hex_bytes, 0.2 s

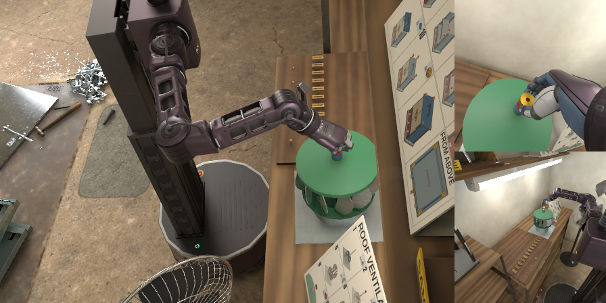R 84 1073 845, 11 97 23, 90 0 -43, 22, tips 13 21 104, 20 55 105, 5 56 105, -9 36 47, -18 35 43. Base. Camera 1356, -14 77 62, 98 18 0

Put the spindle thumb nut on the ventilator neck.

7E97FF8547D180584CEB37F98018008028048008027FE80A800800800800800800800800800
